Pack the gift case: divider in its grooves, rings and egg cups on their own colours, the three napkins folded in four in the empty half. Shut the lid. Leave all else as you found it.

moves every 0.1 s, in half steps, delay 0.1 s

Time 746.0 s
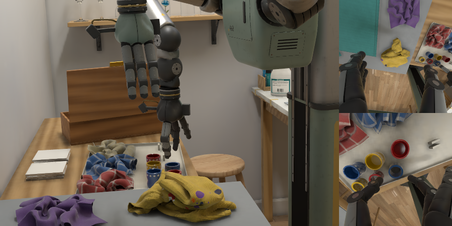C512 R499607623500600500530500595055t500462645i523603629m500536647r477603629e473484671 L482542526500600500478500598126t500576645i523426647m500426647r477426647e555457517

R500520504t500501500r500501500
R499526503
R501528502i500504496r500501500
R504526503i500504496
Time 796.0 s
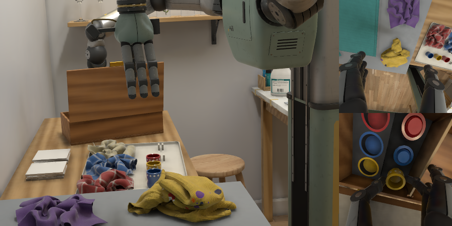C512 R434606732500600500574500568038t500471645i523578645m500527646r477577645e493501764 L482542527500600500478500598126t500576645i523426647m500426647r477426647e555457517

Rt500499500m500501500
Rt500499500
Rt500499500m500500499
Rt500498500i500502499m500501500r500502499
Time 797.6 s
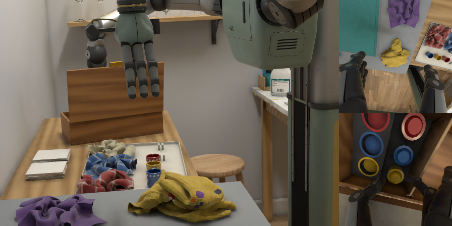C512 R434606732500600500574500568045t500467645i523602630m500531647r477602629e493501764 L482542527500600500478500598126t500576645i523426647m500426647r477426647e555457517

R503464501
R502446504
R501432506
R498418508
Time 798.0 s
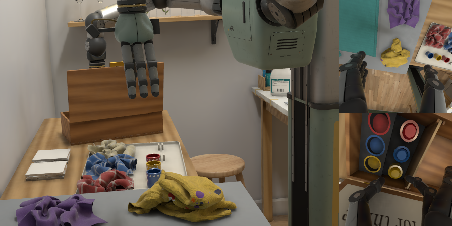C512 R434597733499600500574500568046t500467645i523602629m500531647r477602629e494498765 L482542527500600500478500598126t500576645i523426647m500426647r477426647e555457517

R497408511499500498500
R494400510e504454495
R491400505e496442484
R488400499e496438480
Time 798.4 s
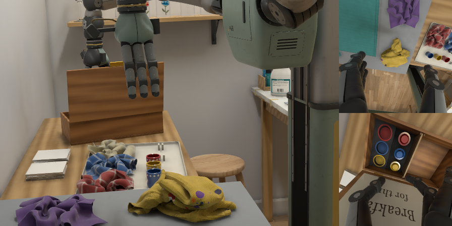C512 R433577735500600499574501568046t500467645i523602629m500531647r477602629e497492766 L482542527500600500478500598126t500576645i523426647m500426647r477426647e555457517

R487398493e493430470
R488402486e494424463
R490406481e493424458
R499424469e495438462
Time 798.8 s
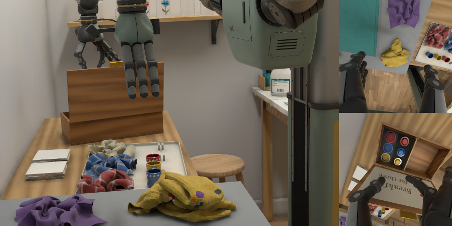C512 R429556733500600500574500568046t500467645i523602629m500531647r477602629e497477761 L482542527500600500478500598126t500576645i523426647m500426647r477426647e555457517

R511444453e496454468
R522464436e499462473
R532482419e497472477
R538494409e491484480
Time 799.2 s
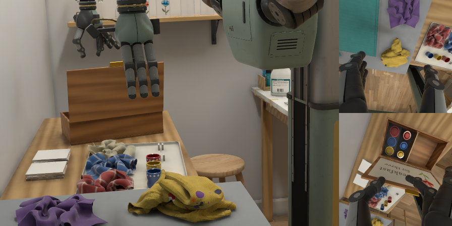C512 R432545722500600500574500568046t500467645i523602629m500531647r477602629e497466755 L482542527500600500478500598126t500576645i523426647m500426647r477426647e555457517

R541500408e486490478
R543504407500502500500e484492475
R544508408498504501500e480494472
R544512408497504499500e479494468
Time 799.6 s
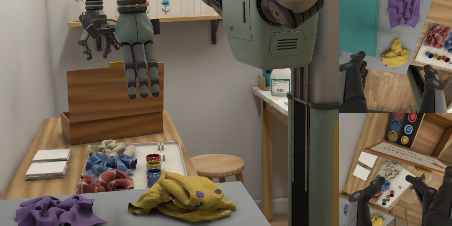C512 R440546701500600501574500567046t500467645i523602629m500531647r477602629e496463751 L482542527500600500478500598126t500576645i523426647m500426647r477426647e555457517

R545514410497506499500
R546518412500508500500
R546520412500508500500
R546520412497508499500
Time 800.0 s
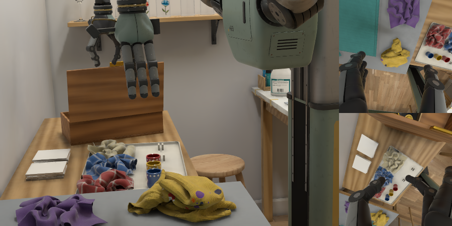C512 R450550682500600501578500563046t500467645i523602629m500531647r477602629e491461743 L482542527500600500478500598126t500576645i523426647m500426647r477426647e555457517

R546520412497508499500e471496445
R546522416497510499500e472496440
R550530419497510499500
R551540425498510501500
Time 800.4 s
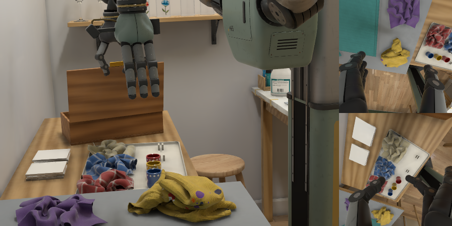C512 R460555663500600500582500557046t500467645i523602629m500531647r477602629e484460732 L482542527500600500478500598126t500576645i523426647m500426647r477426647e555457517

R551548434500512500500
R552556440499514498500
R551560443497516499500
R552562445498514501500e473530433
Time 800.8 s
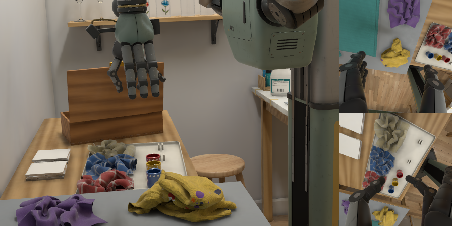C512 R471566648500600501587499549046t500467645i523602629m500531647r477602629e477465718 L482542526500600500478500598126t500576645i523426647m500426647r477426647e555457517

R551564448498514501500e474536430
R543564454498512501500e472552440
R536568462499508498500
R524570473499506498500
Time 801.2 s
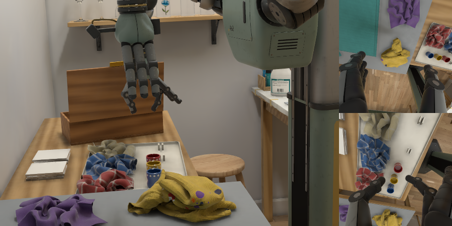C512 R481580637500600500592500540046t500467645i523602629m500531647r477602629e471473703 L482542526500600500478500598126t500576645i523426647m500426647r477426647e555457517

R517574482
R512568489
R510560493
R507548496
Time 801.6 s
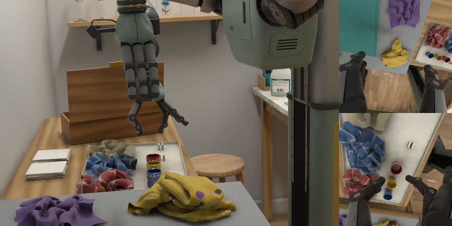C512 R484596633501600500592499538046t500467645i523602629m500531647r477602629e468485694 L482542526500600500478500598126t500576645i523426647m500426647r477426647e555457517

R505532497
R504516498
R503506501
R502500504
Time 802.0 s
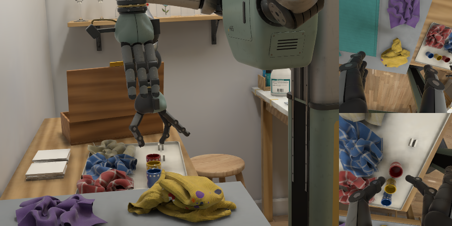C512 R485602631501600500592499538046t500467645i523602629m500531647r477602629e467491691 L482542526500600500478500598126t500576645i523426647m500426647r477426647e555457517

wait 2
R501498502
hold
R499498503
hold
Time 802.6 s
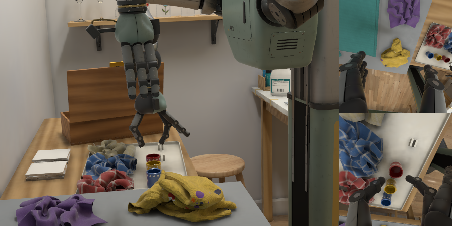C512 R485602632501600500592499538046t500467645i523602629m500531647r477602629e467491692 L482542526500600500478500598126t500576645i523426647m500426647r477426647e555457517

hold
hold
R502502504t500497500m500504500
R504508503
R504516503t500497500e500506491
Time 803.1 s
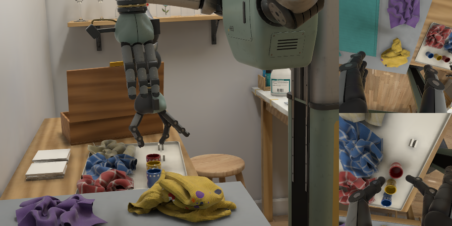C512 R485603632501600500592499538048t500467645i523602629m500532647r477602629e467491692 L482542526500600500478500598126t500576645i523426647m500426647r477426647e555457517

R503520501
R503524501
R502528504
R502526504
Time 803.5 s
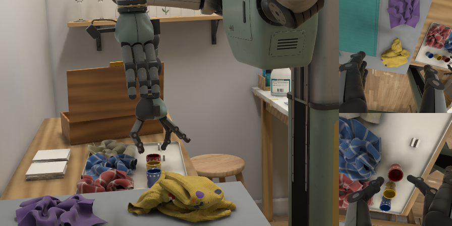C512 R485608632501600500592499538052t500465645i523602629m500534647r477602629e467493690 L482542526500600500478500598126t500576645i523426647m500426647r477426647e555457516

R501522502
R503518501
R501514502
R501510502
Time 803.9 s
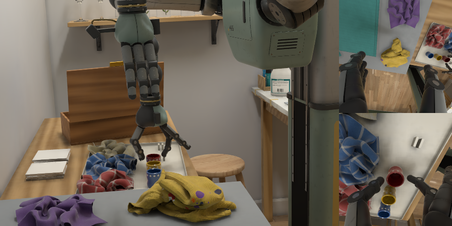C512 R485613632501600500592499539052t500465645i523602629m500534647r477602629e466497689 L482542526500600500478500598126t500576645i523426647m500426647r477426647e555457516

R501506502
hold
R502500504
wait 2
Rt500502500m500498500
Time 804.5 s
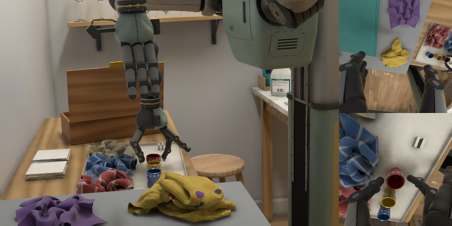C512 R485614632501600500592499538052t500465645i523602629m500534647r477602629e466498689 L482542526500600500478500598126t500576645i523426647m500426647r477426647e555457516

Rt500505500m500495500
hold
Rt500505500m500495500
Rt500505500m500495500
Rt500505500m500495500
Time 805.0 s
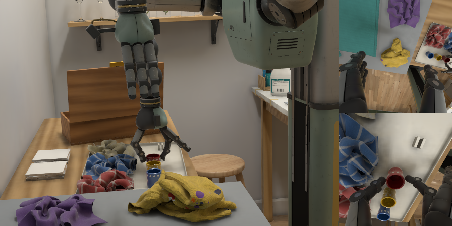C512 R485614632501600500592499538042t500469645i523602629m500529647r477602629e466498689 L482542526500600500478500598126t500576645i523426647m500426647r477426647e555457516

Rt500505500m500495500
Rt500501500m500499500
Rt500504499i500499501m500493498r500499501
Rt500507498i500494505m500488496r500496503
Rt500510497m500484495r500493506
Ri500494505m500486496r500493505
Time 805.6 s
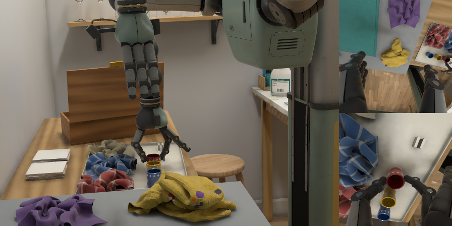C512 R485614632501600500592499538036t500472645i523601630m500526646r477601631e466498689 L482542526500600500478500598126t500576645i523426647m500426647r477426647e555457516

Rt500510497i500494505m500485496r500494505
Ri500494505r500494505
Ri500493505r500493504
Ri500493504
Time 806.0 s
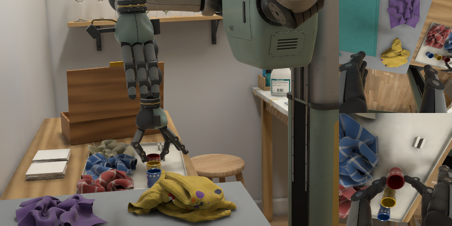C512 R485614632501600500592499538035t500473644i523594636m500526646r477594636e466498689 L482542526500600500478500598126t500576645i523426647m500426647r477426647e555457517

Rt500509498i500496503r500495503
Ri500495503r500493504
R501492502i500495503r500493504
R501486502i500498501
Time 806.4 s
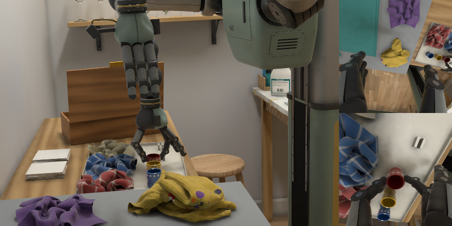C512 R485614632501600500592499538035t500473645i523588641m500525646r477586641e466498689 L482542526500600500478500598126t500576645i523426647m500426647r477426647e555457516

R501476502i500499501r500496502
R501464502i500498501r500497501
R498448505i500499500r500497501
R498432508i500502499
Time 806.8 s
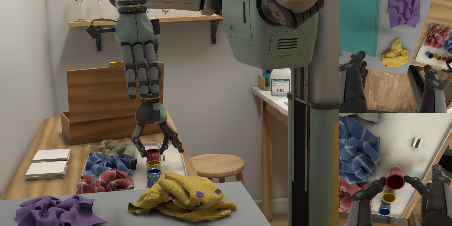C512 R485609632500600500592500538035t500472645i523585642m500525646r477580644e466495690 L482542526500600500478500598126t500576645i523426647m500426647r477426647e555457516

R492418511i500500499e509440525
R487410518500502500500e513434534
R478410527500508500500i500499500
R471414534500512500500i500496502
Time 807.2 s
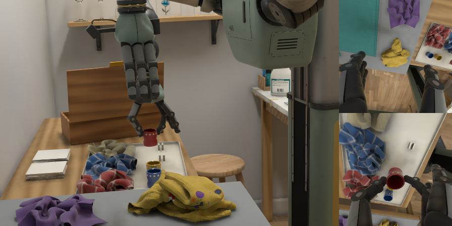C512 R483593634500600500593500538035t500472645i523583643m500525646r477578645e468483696 L482542526500600500478500598126t500576645i523426647m500426647r477426647e555457517

R463420545500516500500i500495502
R459424551500522500500
R457428555500524500500
R454426554500522500500e528464560
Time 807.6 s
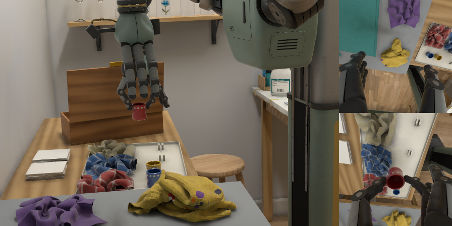C512 R475575643500600499597500526035t500472645i523579645m500525646r477578645e472473711 L482542526500600500478500598126t500576645i523426647m500426647r477426647e555457517

R453426557502524499500e532460555
R454428559502524499500e538450545
R454434559500522500500e537458544
R453440564500520500500e534470543
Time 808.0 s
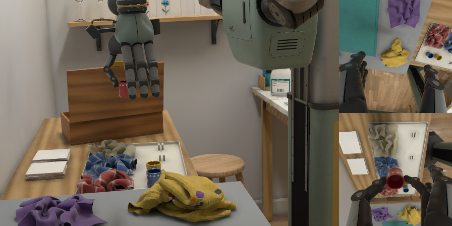C512 R465560655500600500600500509035t500472645i523578645m500525646r477578645e479464724 L482542526500600500478500598126t500576645i523426647m500426647r477426647e555457517

R455454572500518500500e537472539
R454462579501518502500e534476538
R454470584501516502500e526492540
R454474588500514500500e522502541
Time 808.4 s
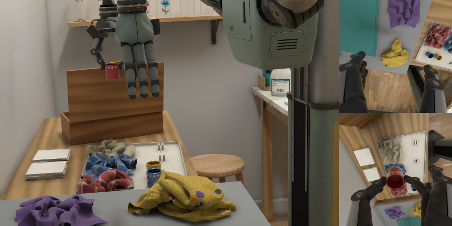C512 R454549670500600499600500494035t500472645i523578645m500525646r477578645e488458734 L482542527500600500478500598126t500576645i523426647m500426647r477426647e555457517

R454478588502512499500
R454478588503514501500
R454480588501514502500
R454480588501510502500
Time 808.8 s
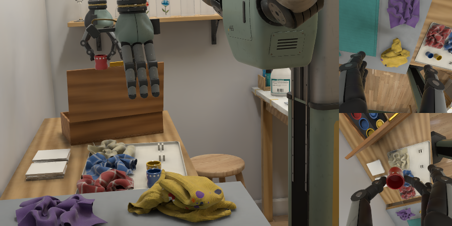C512 R443544688500600500599499484035t500472645i523578645m500525646r477578645e492459743 L482542527500600500478500598126t500576645i523426647m500426647r477426647e555457516

R457484589501508502500e509502513
R458490591500506500500e506500508
R459494592
R459498592503502501500
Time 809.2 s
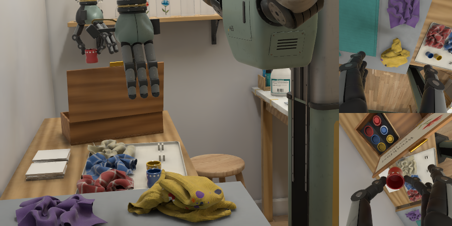C512 R433542708500600499597499478035t500472645i523578645m500525646r477578645e495460748 L482542527500600500478500598126t500576645i523426647m500426647r477426647e555457516

R459508585
R461518580
R464534572
R466552564
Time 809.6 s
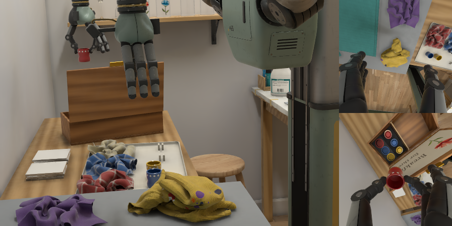C512 R424543727501600500597499477035t500472645i523578645m500525646r477578645e494463749 L482542527500600500478500598126t500576645i523426647m500426647r477426647e555457517

R467568556
R467576549
R468580547e469558496
R470580546e466566496
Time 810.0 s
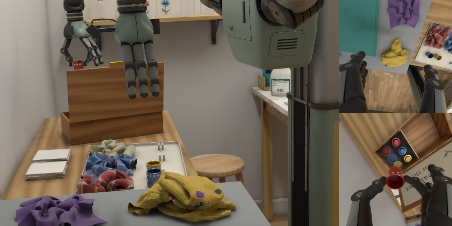C512 R416558739501600500597499477035t500472645i523578645m500525646r477578645e489471749 L482542527500600500478500598126t500576645i523426647m500426647r477426647e555457516

R472582545e466570491
R473580539e466566484
R481574528e474558485
R488572520e476560485
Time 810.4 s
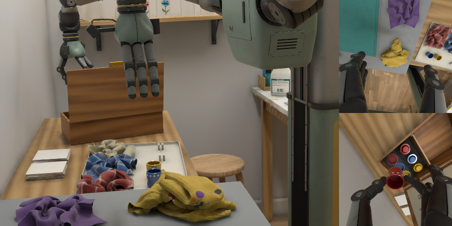C512 R409576749501600500597499477035t500472645i523578645m500525646r477578645e482485747 L481542527500600500478500598126t500576645i523426647m500426647r477426647e555457516

R494566510e484554491
R500564504e488552495
R503556501
R504548500
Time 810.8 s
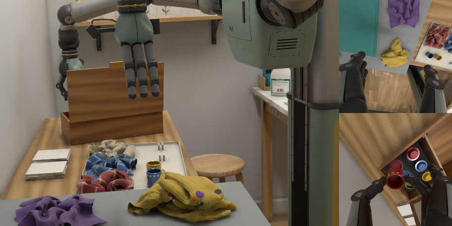C512 R407591752500600500597500477035t500472645i523578645m500525646r477578645e479496746 L482542527500600500478500598126t500576645i523426647m500426647r477426647e555457516

R503534496
R504518498
R502506499
hold
